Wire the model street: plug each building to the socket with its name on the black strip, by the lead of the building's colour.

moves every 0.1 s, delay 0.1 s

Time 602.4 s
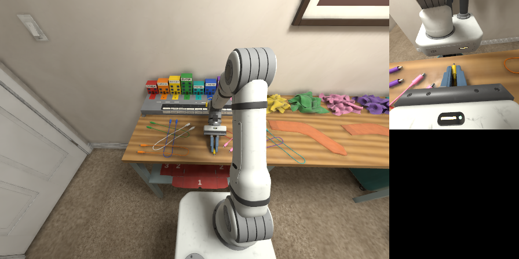C549 R524642334496554416400500505010e531536327

R492473521502500499500
R485471531504501498500
R478474540509503496500
R474479544515506494500
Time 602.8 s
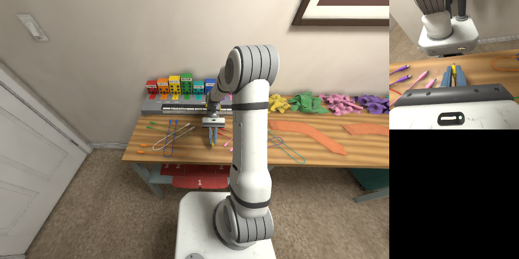C549 R520631344496558418400502506011e529534324

R472483546521508492500
R471484547525509491500
R470485548526509490500
R470487548527509490500
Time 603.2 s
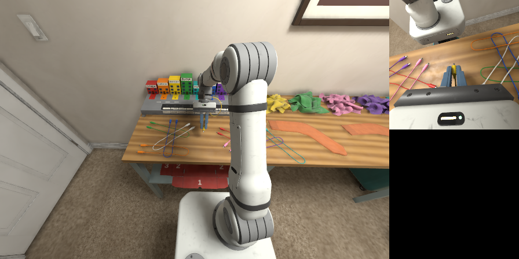C549 R508624363497580440402511519011e525531319

R470488549527509490500
R470487548528509490500
R470488549528509489500
R470489549527509489500
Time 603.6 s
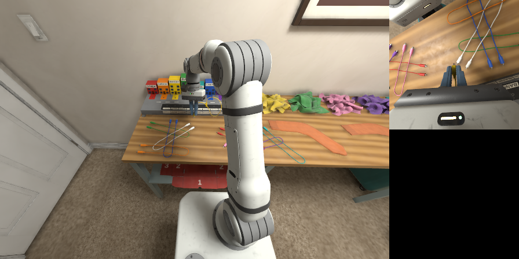C549 R496619383505596473408515536011e519530316

R470489549527509489500
R470489549528509490500
R469489549528509490500
R470490549527509490500
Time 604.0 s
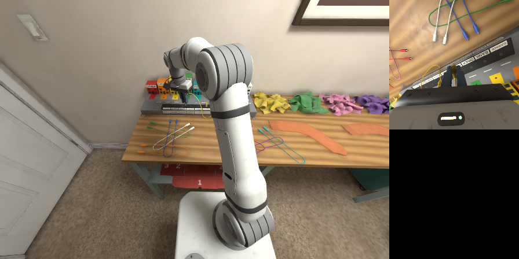C549 R483614404519598509416512553010e510534318

R470491549525508490500
R471492549521507491500
R473496548515505494500
R476501544510503496500
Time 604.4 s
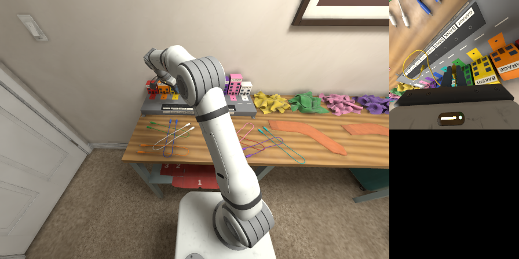C549 R471610424534587535424504565010e498546326

R486507532
R493511520
R499508510
hold
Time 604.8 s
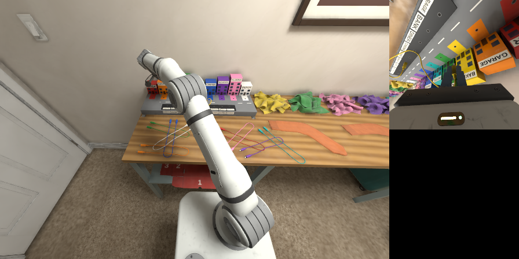C549 R465613436537584540425502566010e493557334

hold
hold
hold
hold
R500501500
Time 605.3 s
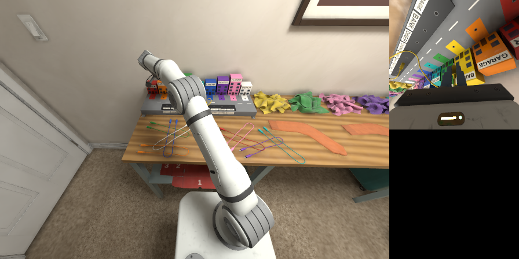C549 R466613436537584540425502566010e493557334

hold
hold
hold
R503508496501500500500
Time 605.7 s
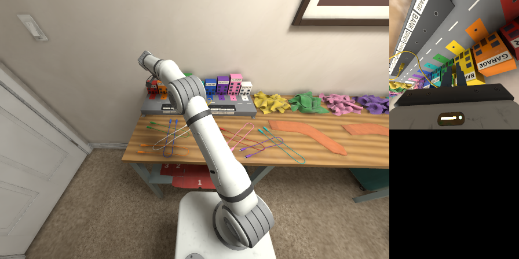C549 R466614436537584540425502566010e493557334

R504517494
R502525497502500500500
R499529503
R498527505
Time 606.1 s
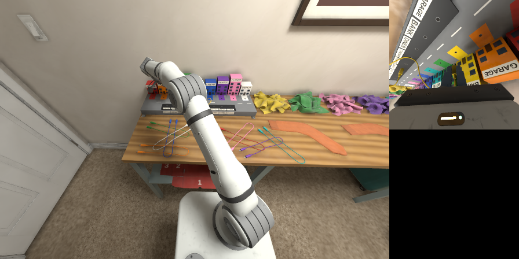C549 R466625435537583542425500566010e493556333

R498521505
R499513503
R500508501
R500507500
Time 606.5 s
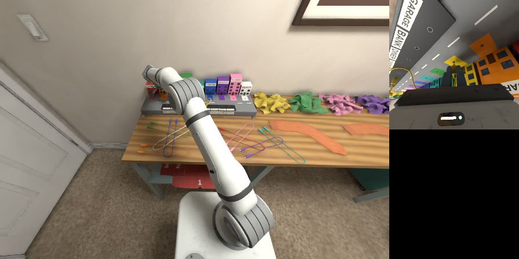C549 R466630436537583542425500566010e492560335

R500508500
R500510500
R500512500
R500513500
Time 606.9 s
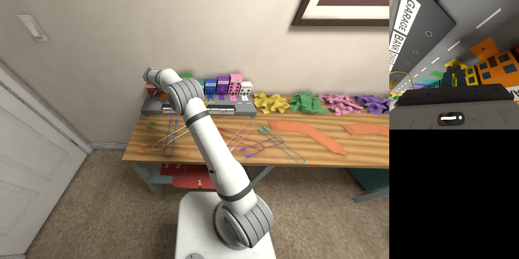C549 R466632437537582542425500566011e492560336

R500512500
R500512500499500501500
R500511500
R500505500
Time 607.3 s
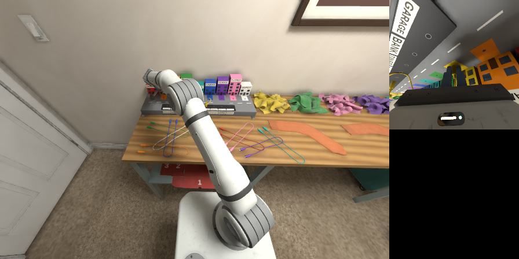C549 R466633437538582543425499566011e491560336

R500500500
R500499500
hold
hold
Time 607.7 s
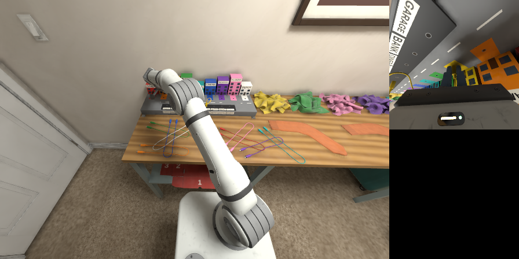C549 R466632436537583542425500566011e492560335

hold
R500498500
hold
hold
R500498500500500500515
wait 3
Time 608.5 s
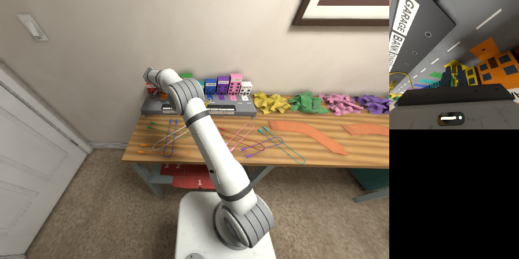C549 R466632437537583542425500566024e492560336

R500500499
hold
R498495497
R494487493
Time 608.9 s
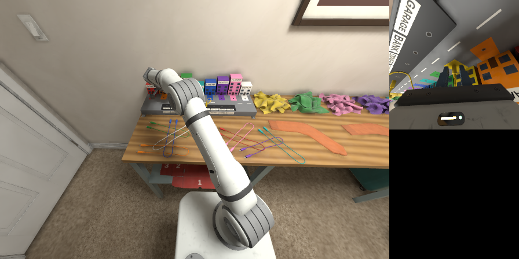C549 R466632436537583542425500566026e492560335

R489476487
R485466481
R482466472499501504500
R482475460496504510500
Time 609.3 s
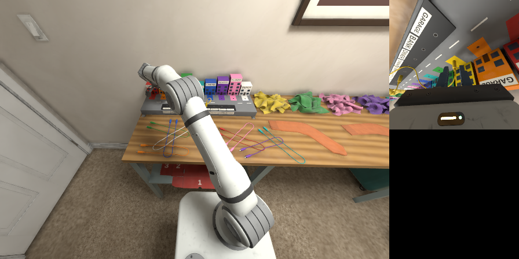C549 R461621430537583542425500566026e492553329

R483486451492507517505
R485495447488510524500
R486500447486512528500
R487503448485513530500
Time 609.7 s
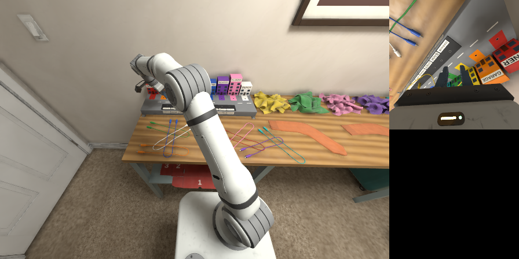C549 R454616410516595528434489575031e499539318

R487505449485514531500
R488506449485514531500
R488507450485513530500
R488507452486512530500
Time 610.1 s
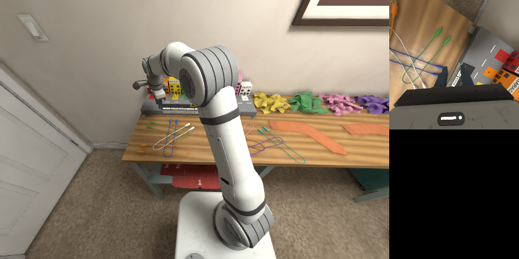C549 R449618389478597509457482588031e509528308

R488507455487511528500
R490507458488510526500
R490507462488510524500
R491507465489510522500
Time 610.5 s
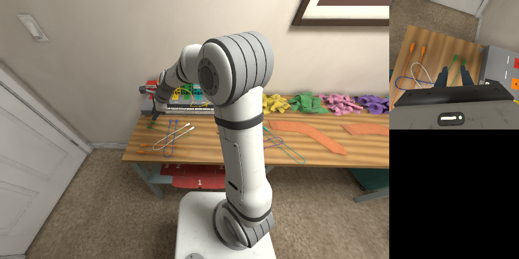C549 R444621371443582499478486597031e516523301

R491508464490509521500
R490509463490508520500
R489512463492507517500
R487516464494506513500
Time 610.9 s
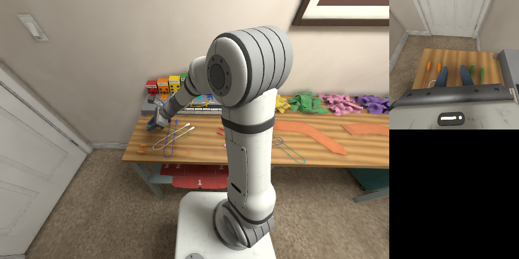C549 R440624356422563498494496600031e517522299

R488520471496504508500
R491522484498501504500
R495518494
R498508499
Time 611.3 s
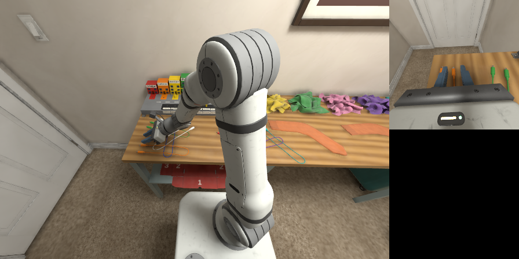C549 R436633346416554499498500600031e513524302

hold
hold
R500500500
R499503500500501500500
R497510499
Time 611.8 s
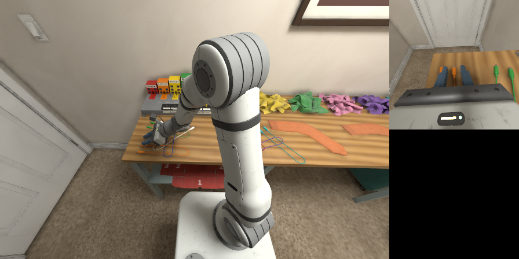C549 R435634346416554499498500600031e512525303

R495516499500501500500
R493518499
R492516499500501500500
R493513499
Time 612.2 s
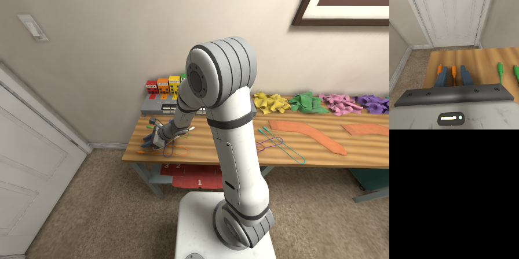C549 R433641345416554500500500600031e508528307

R496508499
hold
R499501500
R499501500500500500470
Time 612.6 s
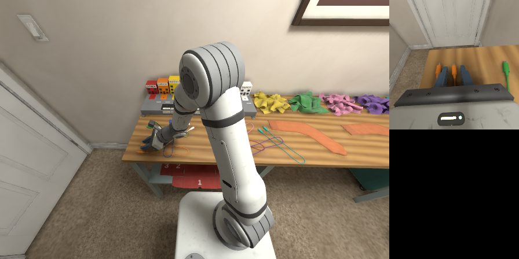C549 R432643345416554500500500600031e507529308

hold
hold
hold
hold
hold
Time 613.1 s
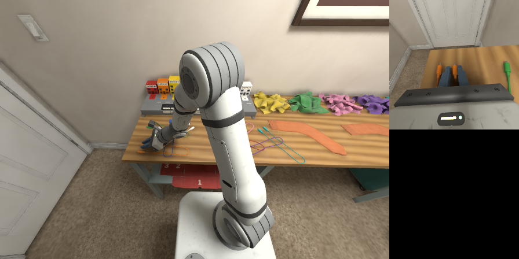C549 R432643345416554499499500600011e506529308

hold
hold
R500491501
R501480502
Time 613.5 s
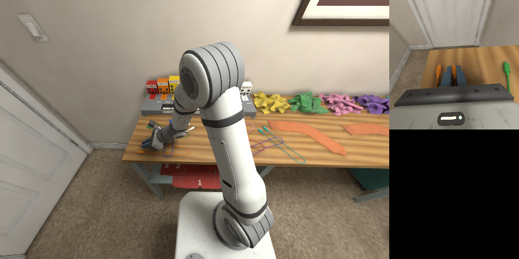C549 R432642345416554500500500600011e507529307

R504470509501499497500
R507468519501498494500
R509474526502497489500
R510481527504497485500
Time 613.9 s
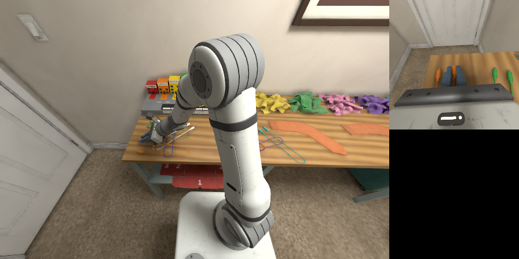C549 R434631350419559499498499600011e513524301

R509486524505496483500
R508489523505496482500
R508490522505496481500
R508491523505496481500
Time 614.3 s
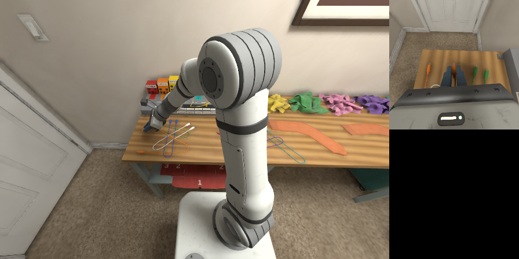C549 R437625361438579499490493599011e514523299

R509490524506495480500
R510490527506494478500
R512489531507494475500
R513489534507494473500
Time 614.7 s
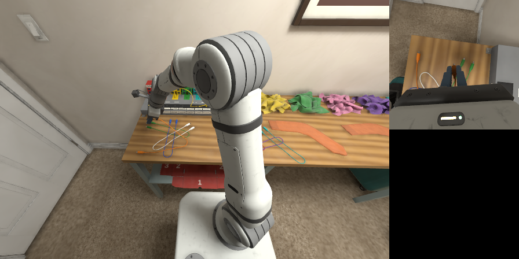C549 R441621371461592501481490598011e510525302

R514487536508494471500
R514487538509493470500
R514487538509492470500
R514488538508493469500
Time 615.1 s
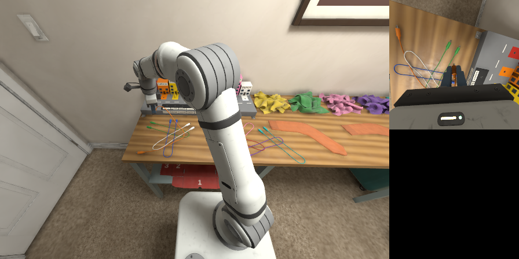C549 R446615386500599510467490594011e500533310

R514488539508493469500
R514489541508493470500
R514492542506494477500
R513497540504496484500
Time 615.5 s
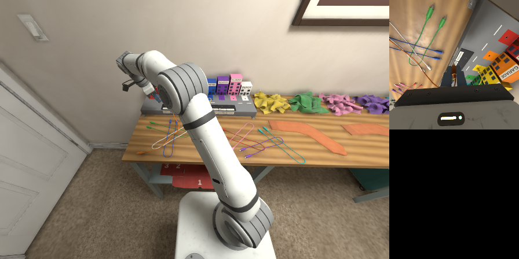C549 R452610402538589523455497589011e489547321

R510505531502497492500
R505511520
R502508509500499499500
hold
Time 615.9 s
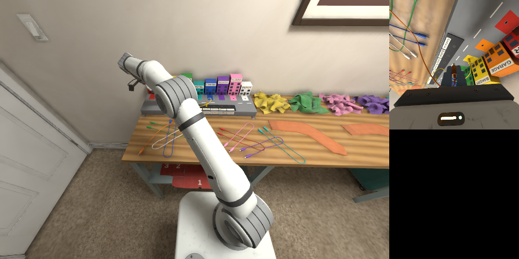C549 R455612414547585526452499588011e486555327

R500500499500500500500
hold
R500500500
R500502500
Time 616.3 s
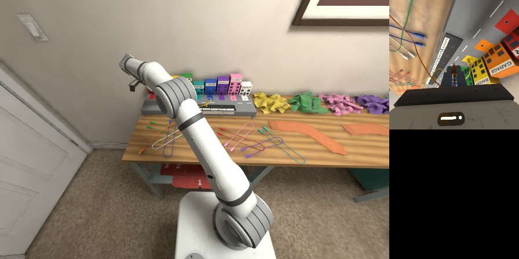C549 R455613414547584526452499588011e486555327

R500509500499500501500
R499518499499500502500
R500526500499500502500
R500528500499500502500
